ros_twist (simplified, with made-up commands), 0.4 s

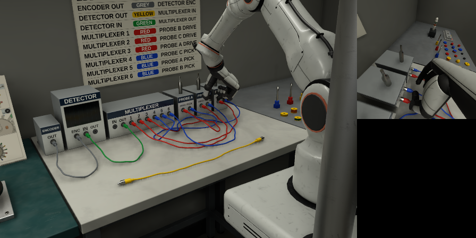R 816 -225 69, 38 15 -91, -1 -99 -16, 12, tips 23 42 155, 25 88 157, 9 63 94, -14 59 84, -31 57 76. Base. Camera -313 539 482, 83 -43 -34, -47 -88 -4

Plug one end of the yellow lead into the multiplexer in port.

twist: {linear: {x: -0.219, y: 0.029, z: 0.018}, angular: {x: -0.11, y: 0.04, z: -0.63}}
gripper: {position: 0.024}
thumb: {thumb_x: 0.000, thumb_y: -0.004, thumb_z: 0.000}
index: {index_x: 0.000, index_y: 0.007, index_z: 0.000}
middle: {middle_x: 0.000, middle_y: -0.003, middle_z: 0.018}
ring: {ring_x: 0.000, ring_y: -0.007, ring_z: 0.012}
little: {little_x: 0.002, little_y: -0.003, little_z: 0.016}
cmd_vel: {linear: {x: 0.000, y: 0.000}, angular: {z: 0.000}}
